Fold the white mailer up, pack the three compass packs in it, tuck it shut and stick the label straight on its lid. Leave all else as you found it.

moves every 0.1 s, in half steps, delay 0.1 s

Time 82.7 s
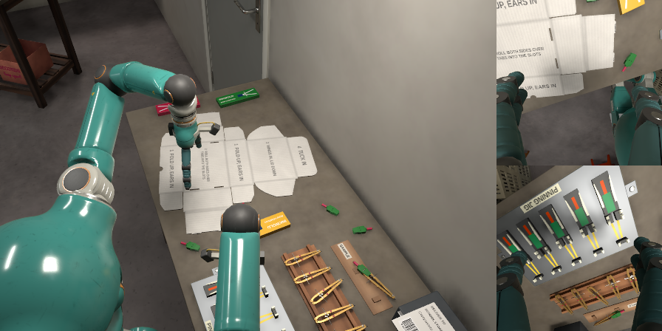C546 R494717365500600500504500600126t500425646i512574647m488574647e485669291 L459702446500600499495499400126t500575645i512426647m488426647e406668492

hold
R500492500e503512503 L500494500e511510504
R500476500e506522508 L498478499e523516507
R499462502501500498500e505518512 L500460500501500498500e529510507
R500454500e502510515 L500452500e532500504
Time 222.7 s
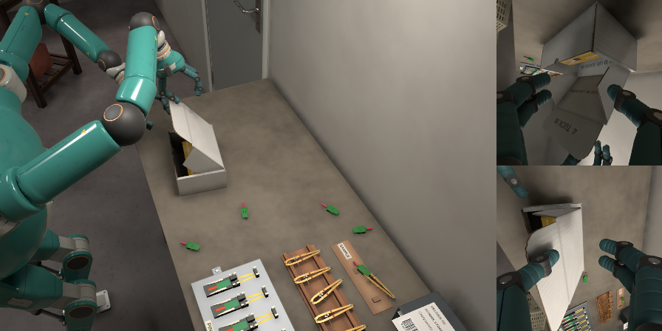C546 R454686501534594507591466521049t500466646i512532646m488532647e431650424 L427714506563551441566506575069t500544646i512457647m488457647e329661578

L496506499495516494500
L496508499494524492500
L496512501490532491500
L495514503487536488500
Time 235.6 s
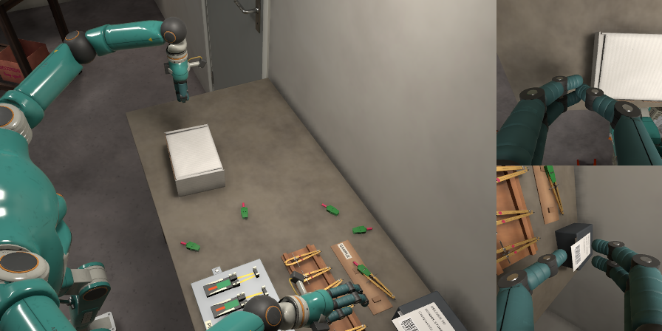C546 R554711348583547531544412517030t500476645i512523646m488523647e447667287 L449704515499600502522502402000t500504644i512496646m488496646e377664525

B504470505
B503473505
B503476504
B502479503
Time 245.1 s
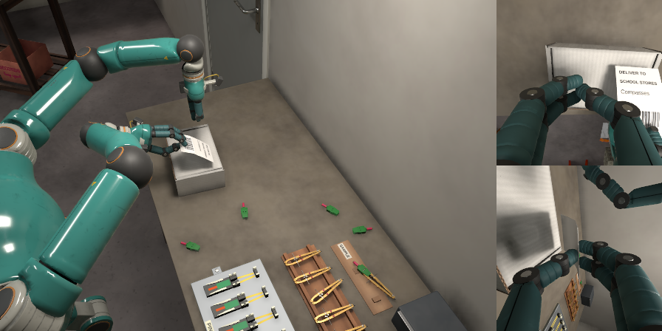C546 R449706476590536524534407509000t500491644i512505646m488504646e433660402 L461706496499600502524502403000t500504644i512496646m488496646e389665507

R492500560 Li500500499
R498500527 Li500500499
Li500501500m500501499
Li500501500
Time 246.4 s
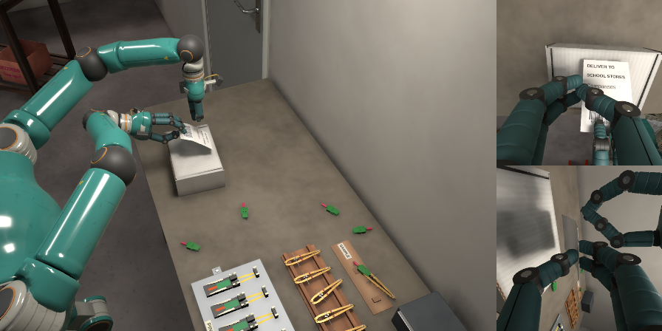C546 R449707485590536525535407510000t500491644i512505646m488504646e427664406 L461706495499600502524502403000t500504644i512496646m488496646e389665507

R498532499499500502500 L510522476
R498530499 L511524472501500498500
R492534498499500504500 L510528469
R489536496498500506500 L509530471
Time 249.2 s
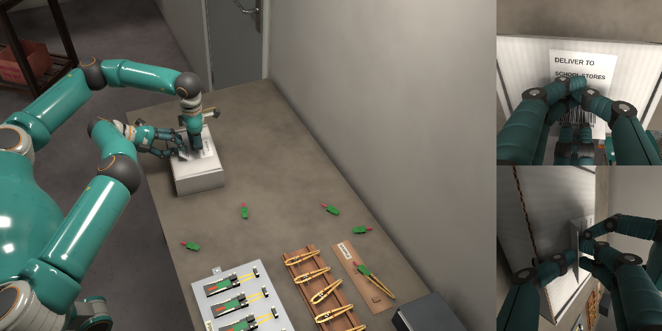C546 R446722484579558522556418515002t500488645i512508646m488506646e430670405 L459726484501600502525502403000t500498642i512500644m488501643e388674509

R513494504486500546500t500488500i500511500m500513500
R511496504486500544500t500487501i500509501
R508498502488500538500t500490501
R504498501490500532500t500494500
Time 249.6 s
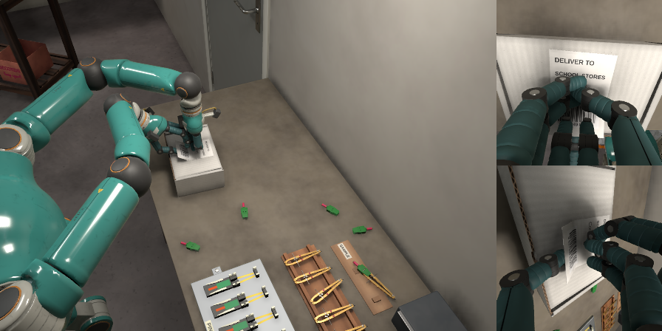C546 R448722484555582516579443522026t500475645i512518646m488518646e435670403 L459726484500600502525502403000t500498641i512501643m488501643e388674509

R494496498493500523500t500497500
R484494497496500511500
R473492494498498508500t500499500i500501500
R465488491498498506500t500500499 L500522500
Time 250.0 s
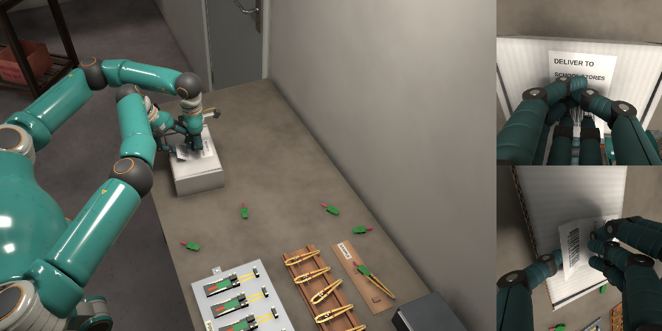C546 R446721483545588513585453523027t500474646i512518647m488519646e435670403 L459726484500600502525502403000t500496640i512503642m488502642e388674509

R472490495 Li500515492
Rt500500499
Rt500505500
hold
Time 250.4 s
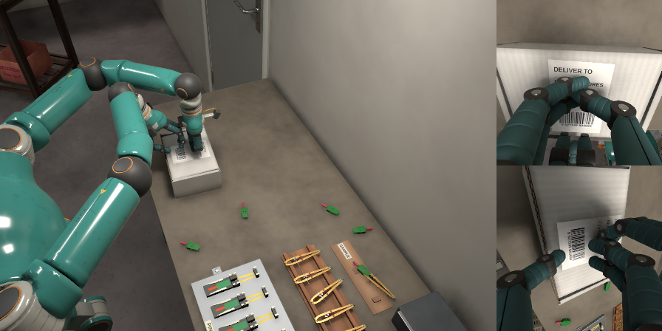C546 R442720482544589513586454524025t500477645i512519647m488519646e435669403 L459726484501600502525502403000t500496640i512504642m488502642e388674509

hold
hold
hold
R503502503
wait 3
R484496472499498504500e529486488 L499500502499498502500
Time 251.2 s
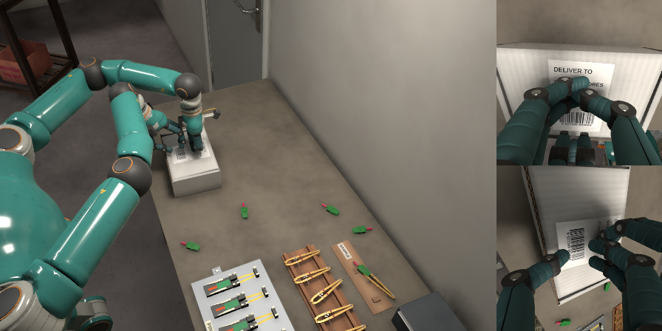C546 R442720483544589513586454524023t500479645i512519647m488519646e435669403 L459726484501600502525502403000t500496640i512504642m488502642e388674509

R466488441498498506500e555476471 L497482503499496502500
R463482423498498508500 L489476496
R468480415497498510500 L476480490502498501500t500483488i500513493m500513493
R491478413495500511500 L469492490t500484489i500512493e479488508
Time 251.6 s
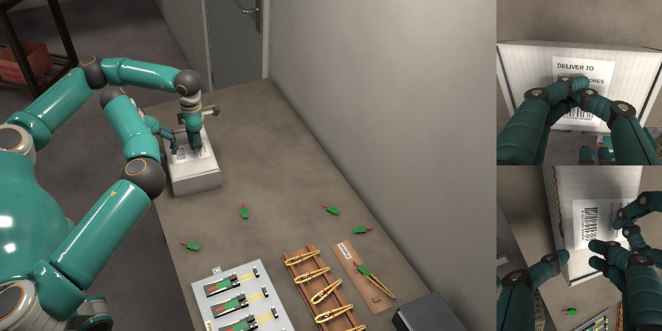C546 R436717470540591513587458526023t500479645i512519647m488519646e448665395 L457723483500600502526502404000t500496641i512504642m488502642e386672510

R517480413493500515500 L469504490e472490510
R533480414495500517500 L477520493t500484490i500511494m500512494
R541480416495500515500e568482425 L489530495t500485490
R543482417493500515500e557472424 L494524498t500488493i500508496m500509496
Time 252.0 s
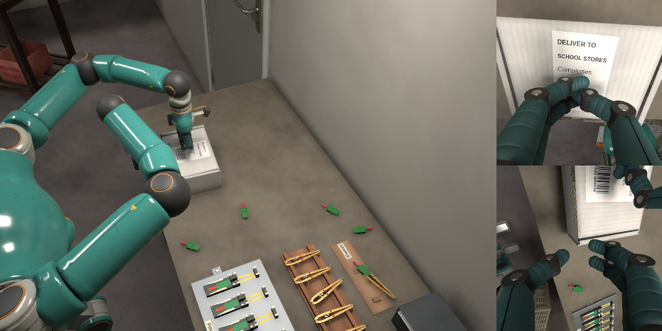C546 R440712449529595510591469528023t500479645i512519647m488519646e463662380 L451726482500600502527502404000t500497641i512503643m488502643e382672511

R543480417493500515500 Lt500495497i500503499m500504499
R544480420493502517500 L494490500t500490493i500507497m500508496
R543482421493502515500 L489476496t500491494i500506497m500507497
R536484432494500513500 L473478492t500492495i500506497m500506497
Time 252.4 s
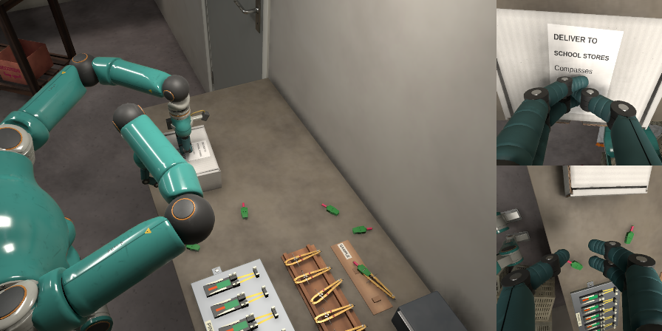C546 R448708433520598506594479528023t500479645i512519647m488519646e474661362 L450725481500600502527502404000t500498642i512502644m488501644e381671511

R527486446495500511500 L460494487t500491495i500507497m500507497
R516492469 L468514490
L485528495t500491495i500506497
R502502501500500500500 L496524499t500495497i500503498m500504498
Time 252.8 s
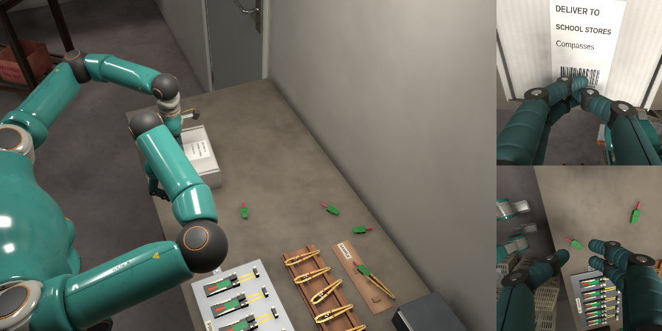C546 R453706423514599504595486529023t500479645i512519647m488519646e477661354 L443725479500600502527503404000t500498642i512502644m488501644e376672513

L500512500t500496498i500502499m500503499
Lt500493496i500504498m500505497
Lt500491495i500506497m500507497
hold
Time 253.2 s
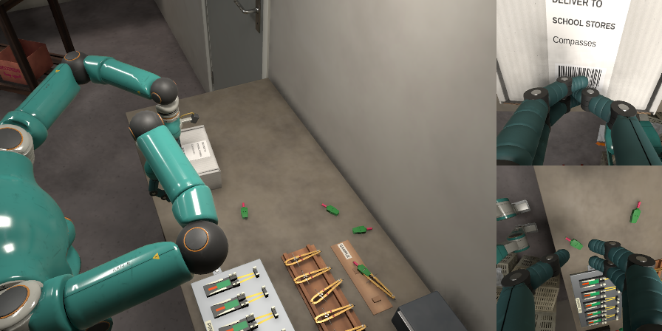C546 R453706423514599504595486529023t500479645i512519647m488519646e477661354 L443726479500600502527502404000t500498642i512502643m488501644e376672513

Lt500490494i500507497m500508496
Lt500491495i500506497m500507497
hold
hold
R500498500 Lt500492495
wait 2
Lt500491495
hold
L500490500t500494496i500504498m500504497
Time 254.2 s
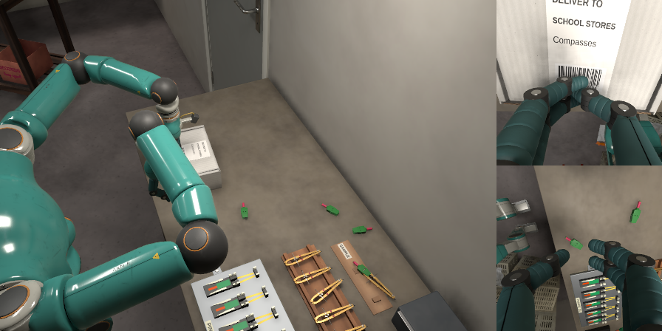C546 R453706423514599504595486529023t500479645i512519647m488519646e477661354 L443726479500600502527502404000t500498642i512502643m488501644e376672513

L500460500t500507501i500492502m500493501
L498436520t500521503i500481502m500481502
L491434550t500522504m500481503
L485442575t500525505i500479504m500479504
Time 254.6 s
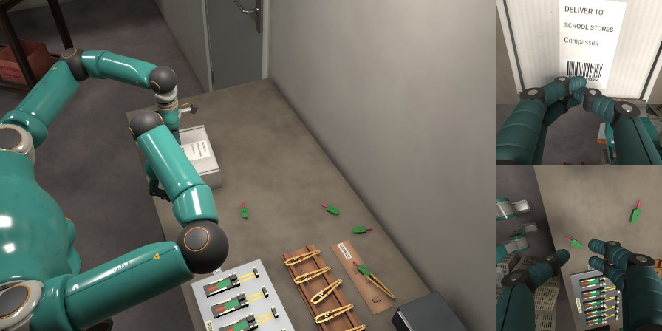C546 R453706422514599504595486529023t500479645i512519647m488519646e477661354 L442715485499600502527502404000t500507642i512494643m488491644e374668513

L483454589i500483503m500486502
L481460595e463480503
L481460595e472482502
L483462589e481486500
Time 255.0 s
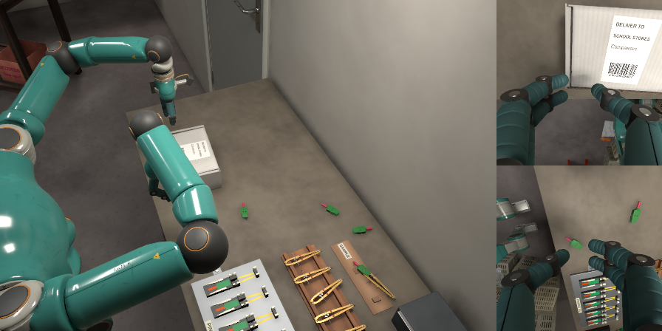C546 R453706423514599504595486529023t500479645i512519647m488519646e477661354 L439705505500600502527502404029t500524646i512478646m488478646e366664514

L486470577
L490482551
L495492522
L499498504
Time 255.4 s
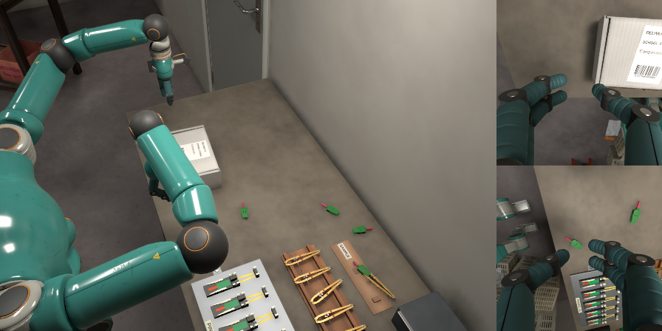C546 R453706423514599504595486529023t500479645i512519647m488519646e477661354 L437701517500600502526502404030t500524646i512477646m488477646e364662514

hold
hold
hold
hold
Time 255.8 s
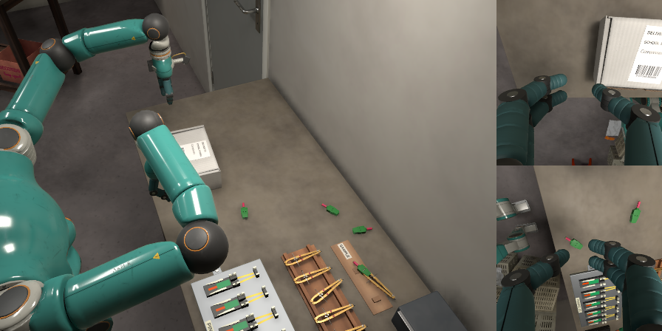C546 R453706423514599504595486529023t500479645i512519647m488519646e477661354 L437701517500600502527502404030t500524646i512477646m488477646e364662514

hold
hold
hold
hold
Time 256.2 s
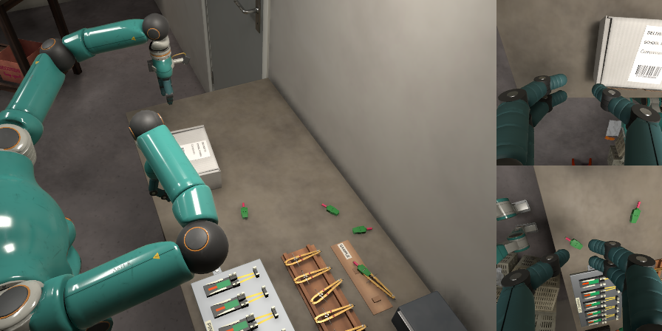C546 R453706423514599504595486529023t500479645i512519647m488519646e477661354 L437701517500600502527502404030t500524646i512477646m488477646e364662514

done
